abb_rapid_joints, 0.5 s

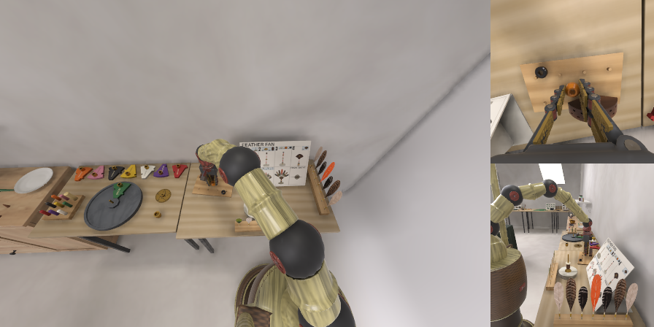R joints -44 44 24 65 0 47 44, 546 500 59, 0 0 -100, -1 100 0, 29. Torso joints 254. Base. Camera 53 212 938, 61 10 -79, 17 -98 0
MoveAbsJ [-44.1,43.9,24.0,64.7,0.0,46.7,43.7], vmax, fine, tool0;
g_MoveTo 28.9;
Set_torso [253.8];
Set_base [0.0,0.0,0.0];

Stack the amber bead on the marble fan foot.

MoveAbsJ [-41.4,32.2,27.5,75.9,-0.1,44.4,22.8], vmax, fine, tool0;
g_MoveTo 20.0;
